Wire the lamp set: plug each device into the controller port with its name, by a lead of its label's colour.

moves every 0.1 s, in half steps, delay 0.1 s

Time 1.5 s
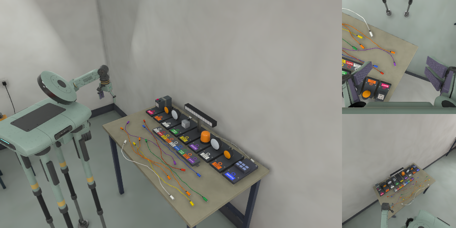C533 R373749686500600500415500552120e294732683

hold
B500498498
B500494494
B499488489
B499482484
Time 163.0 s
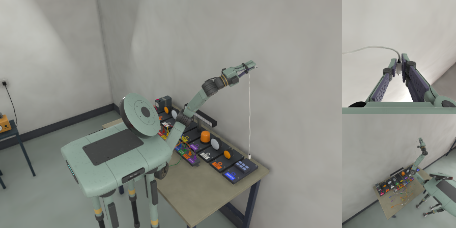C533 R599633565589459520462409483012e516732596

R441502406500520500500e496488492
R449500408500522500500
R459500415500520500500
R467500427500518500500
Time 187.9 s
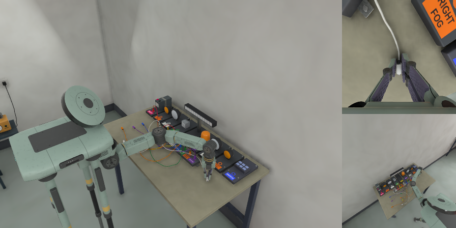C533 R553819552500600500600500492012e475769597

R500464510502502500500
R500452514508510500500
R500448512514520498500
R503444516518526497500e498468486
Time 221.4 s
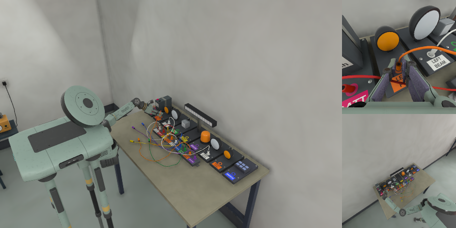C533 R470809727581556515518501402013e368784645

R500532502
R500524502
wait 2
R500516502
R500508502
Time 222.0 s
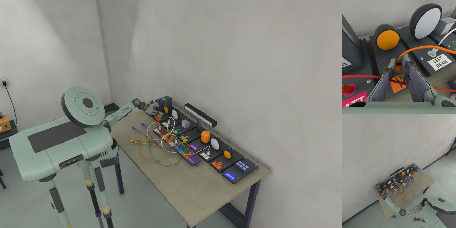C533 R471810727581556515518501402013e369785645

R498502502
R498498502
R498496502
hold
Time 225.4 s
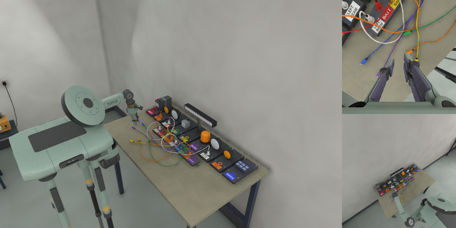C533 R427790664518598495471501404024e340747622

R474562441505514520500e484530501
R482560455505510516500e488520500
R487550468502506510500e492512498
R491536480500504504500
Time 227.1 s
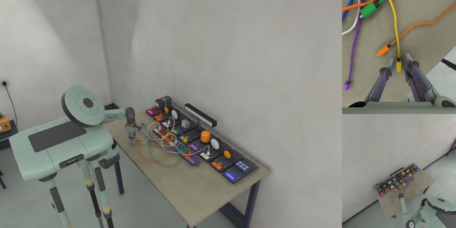C533 R420817648500600500463500407024e334756621

R500510500
hold
hold
R500500500500500500476
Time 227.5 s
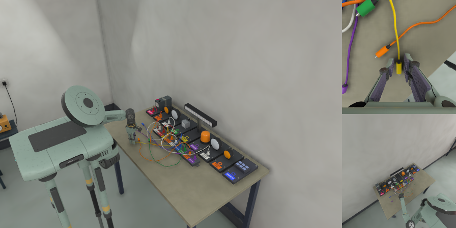C533 R420819648500600500463500407024e334757621

hold
hold
hold
hold
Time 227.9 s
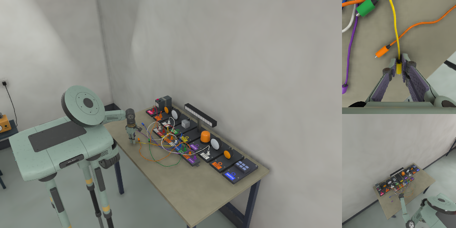C533 R420819648500600500463500407013e334757621

hold
hold
hold
R508484502
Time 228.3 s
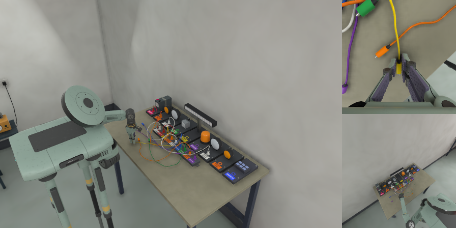C533 R420819648500600500463500407012e334757621

R518466501498500498500
R528448501498500494500
R536436503496498490500
R548426504493496484500
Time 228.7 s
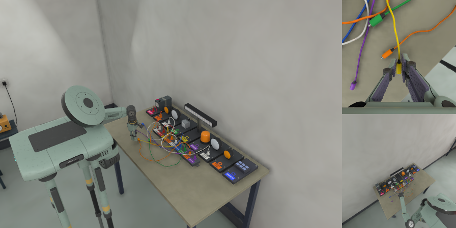C533 R424811648503600499463500407012e336755622

R562422506491498480500
R576426507491498478500
R586436507493496478500
R590450509493496478500
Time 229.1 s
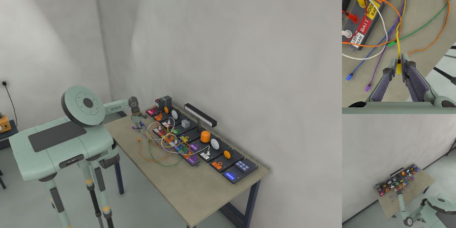C533 R439794649517598493465499406012e343752627

R596460509493496476500
R600470509493496476500
R602476506493498476500
R606482508493498476500
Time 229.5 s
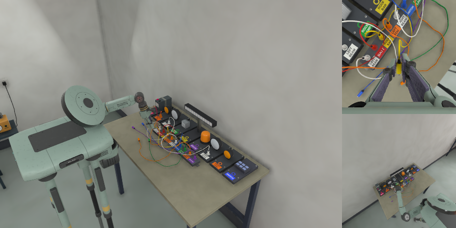C533 R460786651533594488468499405012e354752634

R604486508493496476500e557512528
R602486508493496476500
R604484508495496476500
R606488508495496476500
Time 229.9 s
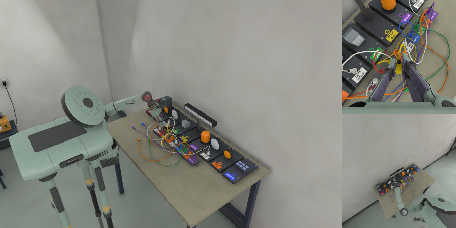C533 R480783652547587484469499405012e368755641

R606492508493496476500
R604504508493496476500
R602518506495496476500
R594538503495496476500
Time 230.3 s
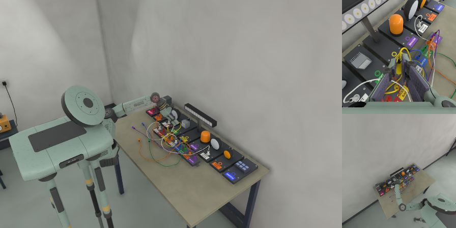C533 R506782654562576481471499404012e382760645

R584556499495496476500
R568570498495496478500
R548574496497496480500
R532566495498496486500
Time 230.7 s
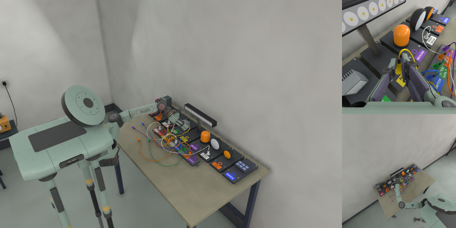C533 R524794654574564479474499404012e391773648

R520556493498498492500
R514540496
R508526498
R504512500
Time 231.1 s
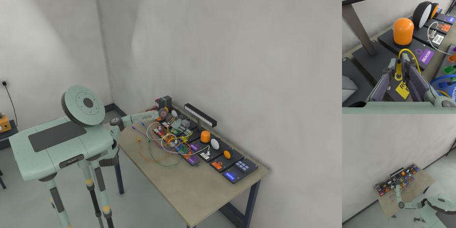C533 R528805653578560479475500403012e392782649

R500504500
hold
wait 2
R502508498
R502516498
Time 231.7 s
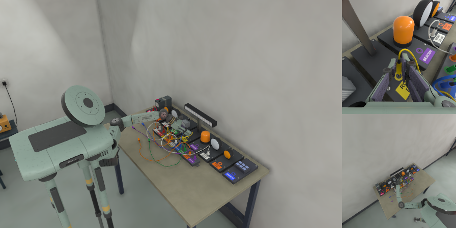C533 R528806653578560480475500403012e393783649

R502518500
R500514500
R498510500
R498508500
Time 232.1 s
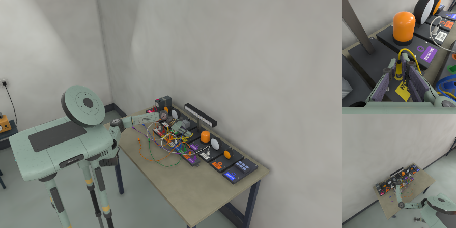C533 R528809653578560480475500403012e393784649

R496508500
R494508502
R490508502
R486508504
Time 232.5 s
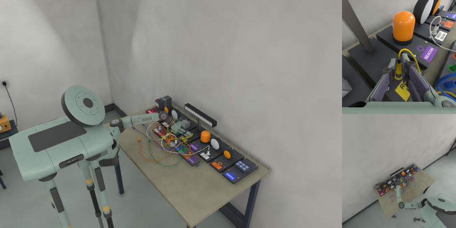C533 R528809652578559480475500403012e392785648

R482508505
R480508507
R482510507
R484512507
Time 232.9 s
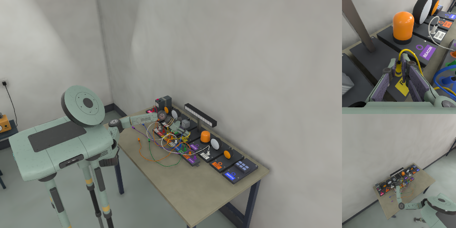C533 R526808653579558480475500403013e390786648

R486512504
R490512504
hold
hold
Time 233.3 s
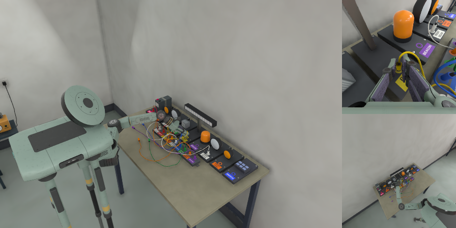C533 R524809654579558480475500403012e388786648

hold
hold
R500516502
R502520500
R504524500
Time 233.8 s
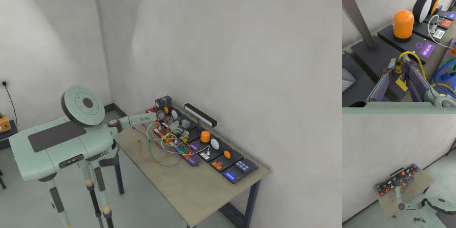C533 R524809654579558480475500403012e388786648

R502528500
R502528502
hold
hold
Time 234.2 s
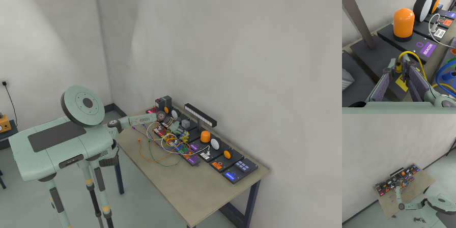C533 R524810654579558480475500403012e388787648

R502516500
R502508500
R502502500
R502498500
R500496500
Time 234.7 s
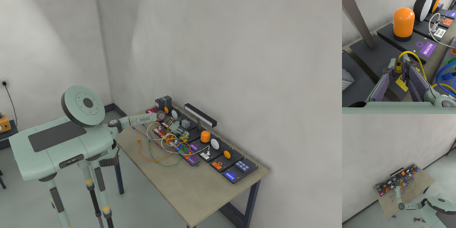C533 R524810654578559480475500403012e389786648

hold
hold
R500496500500500500512
hold
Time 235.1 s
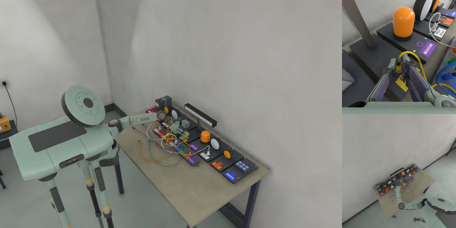C533 R524810654577560480475500403012e389785648

hold
hold
hold
hold
R486488504
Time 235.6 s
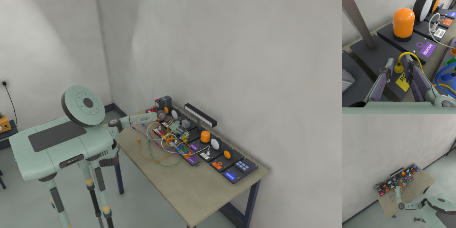C533 R524809654577560480475500403024e389785648

R472472507
R464452509502504502500
R462436509502508508500
R462420511505516516500
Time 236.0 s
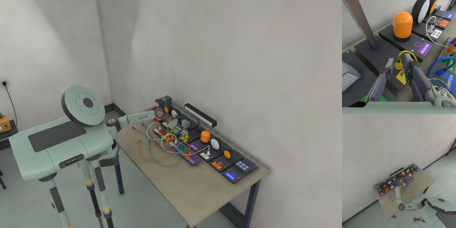C533 R519803655577560479474500403024e385783648

R462416507507526520500
R450422504509530524500
R432436502511530524500
R416460499513530524500
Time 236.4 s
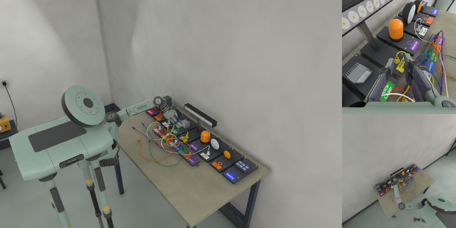C533 R510786657564571471459500409024e389770648

R408482495513530524500
R406496493515530522500
R402506493517530521500
R402512491517530521500
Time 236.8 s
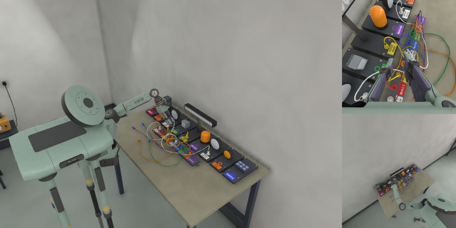C533 R493780656547582467442500419024e384762646

R402516491517530521500e458480487
R402518491519530519500e449480484
R402520491521530517500
R404526491521530517500
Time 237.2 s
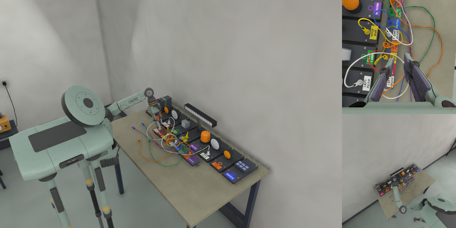C533 R472783655527592471426501433024e374758643

R404534491521530517500
R410542491521530515500e431478466
R414550491522530513500e429480462
R426556491522528511500e439502470
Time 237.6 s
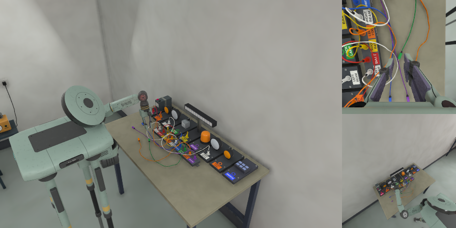C533 R448790652509598484411501454024e359756638

R436562494520524509500e445520476
R452558496514518508500e457522481
R466550497508512504500e472520487
R478538497504506502500
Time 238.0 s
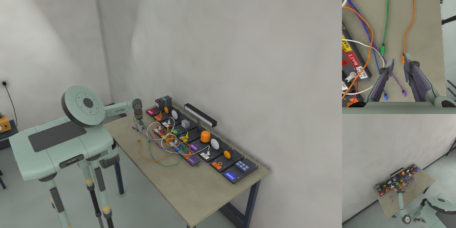C533 R434803651501600498404501470024e347758632

R488524498502502500500
R494510500
R498502500
hold
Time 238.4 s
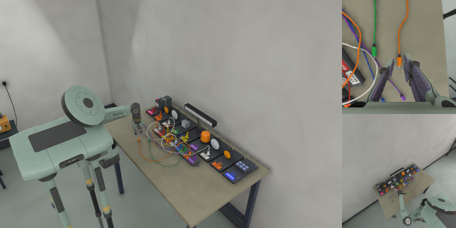C533 R431809651501600500404501473024e343761630

hold
hold
R500510500
R500520500500500502500
R500530500
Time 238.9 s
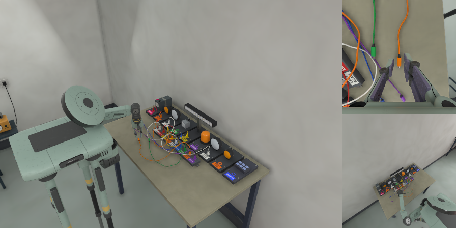C533 R431810651500600500404500473024e343761630

R500536500
R500534500
R498526498
R500518500
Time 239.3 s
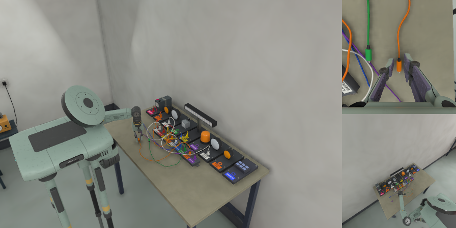C533 R431817651500600500404500473024e343765631

R500510500
R500504500
hold
R500500500500500500476
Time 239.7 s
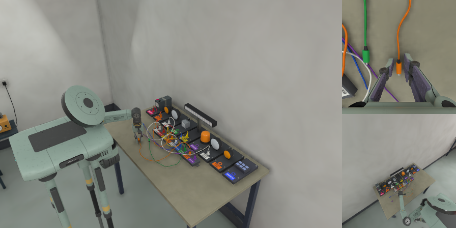C533 R431819650500600500404500473024e343766631

hold
hold
hold
hold
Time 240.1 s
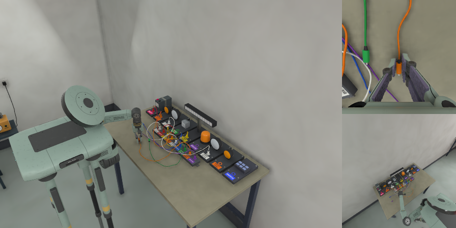C533 R431819650500600500404500473013e343766631

hold
hold
hold
R508484496
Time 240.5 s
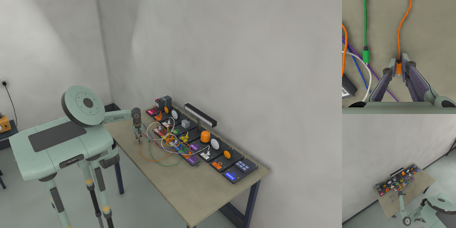C533 R431819650500600500404500473012e343766631

R518466491500498500500
R528448485496492500500
R535436481494486498500
R547428472490478496500
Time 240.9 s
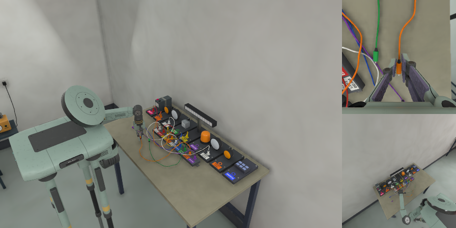C533 R435811648500600498405499469012e346762632

R557426464486472494500
R562430454486470492500
R566438444486468492500
R570448438488468490500
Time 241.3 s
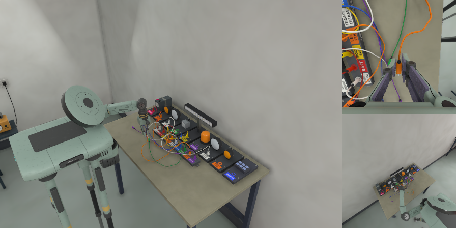C533 R446797641505599491412500453012e355754635

R572460433488468490500
R574472427488468490500e540486511
R575480423488468488500e543502517
R571484423488468486500e541504515
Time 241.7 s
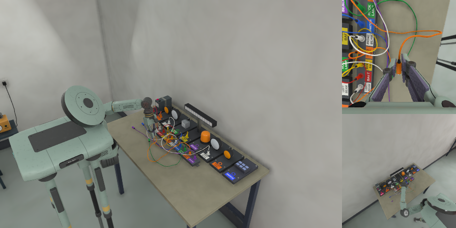C533 R462787626514598484426499433012e365747637

R571486421490468486500e547510518
R573486421492468486500e549502514
R573488423492468486500e552496510
R571486421491468484500e558500510
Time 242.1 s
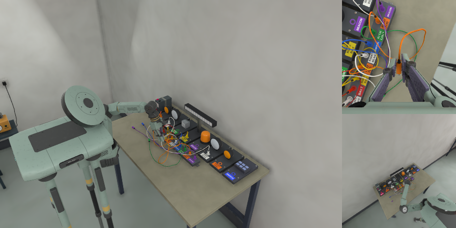C533 R478784609527595482445500417012e376747640

R571486421491468484500e566506512
R571488423493466484500e576506509
R575488423495466484500e584498503
R580486429497468482500e594498497
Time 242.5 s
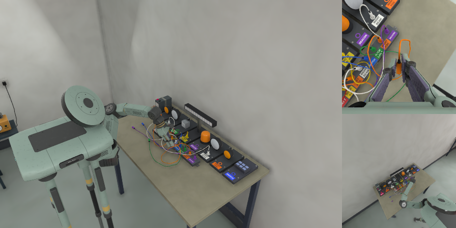C533 R495781589543589486470499405012e391747642

R586488435497468482500e604500490
R592490447497468482500e612512486
R599492457499468482500e615514478
R603494470499466482500e613516468
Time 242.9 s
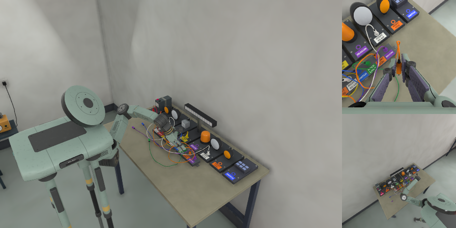C533 R514778576555583496493500400012e414747640

R605496480501466482500e599504461
R608498492503468482500e593506457
R608498502505468484500e588514455
R608504506505466484500e582508449
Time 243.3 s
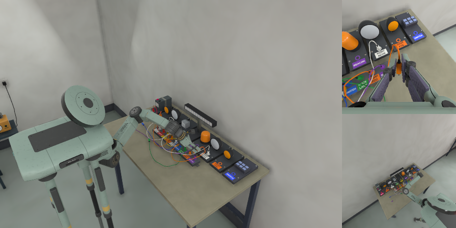C533 R537777572564576511517500402012e436749632

R610510510505466484500
R607518514507468484500
R601530519507468484500
R591546521509468484500
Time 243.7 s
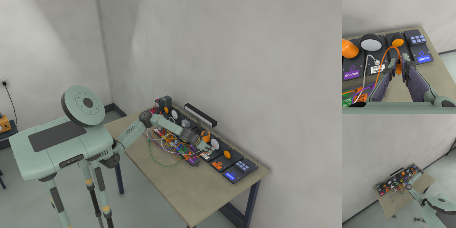C533 R558779573566570527538500408012e454750619

R581562523510468486500
R565574524510470486500
R545578524510476490500
R529570523508484494500
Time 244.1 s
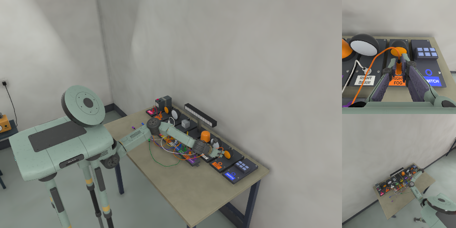C533 R577794577564560548561499421012e467757606

R519556519504492496500e514522488
R510540514e506512496
R506524510e502508500
R504514506
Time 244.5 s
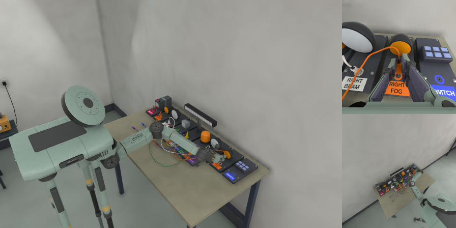C533 R581804580563557553565499424012e471762603

hold
hold
R498500502
hold
hold
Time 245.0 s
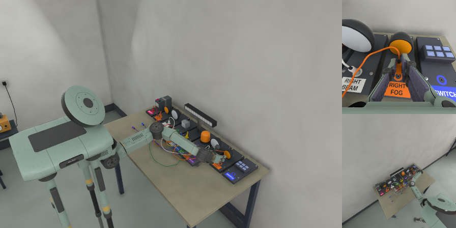C533 R581806581563557553565499424012e471763603

hold
R500506502
R500514504
R500518502
R500514500
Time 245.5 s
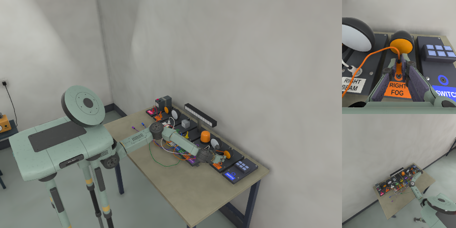C533 R581806581563557553565500424012e471764603

R500510500
R500508500
R498510498
R496510496
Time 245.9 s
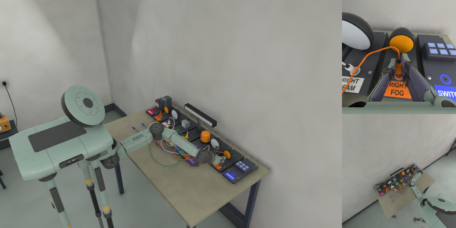C533 R581809581563557553565499424012e471765603

R492508494
R490508492
R486508490
R484508487
